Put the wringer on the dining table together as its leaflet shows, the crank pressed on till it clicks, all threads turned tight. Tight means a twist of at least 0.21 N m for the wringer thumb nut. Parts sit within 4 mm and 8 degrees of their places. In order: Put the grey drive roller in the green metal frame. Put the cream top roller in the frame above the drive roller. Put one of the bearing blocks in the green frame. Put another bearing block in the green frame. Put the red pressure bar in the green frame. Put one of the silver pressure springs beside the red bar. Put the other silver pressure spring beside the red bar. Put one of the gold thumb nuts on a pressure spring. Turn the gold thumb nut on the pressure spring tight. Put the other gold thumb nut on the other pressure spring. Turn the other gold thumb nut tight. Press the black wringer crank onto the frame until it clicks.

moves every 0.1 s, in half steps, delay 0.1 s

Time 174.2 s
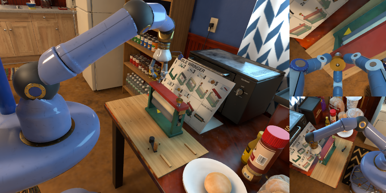C530 R527595467499600499442499418026t500479647i517510647m481511647e494516394

R497500499500546500500
R497498499500588500500i490495495
R500498500500606500500t500511495i488496494
R500498500500608500500t500513495i486495494m513491494
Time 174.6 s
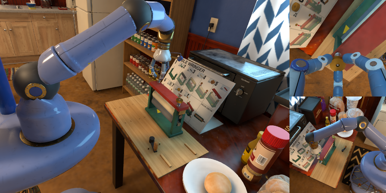C530 R527595467499600499418499443024t500480647i518508646m483511646e493515395

R500498500500608500500t500514494i485494492m514489492
R498498501500610500500i484493492m515489492
R498500501500610500500m515488491
R498498501500610500500
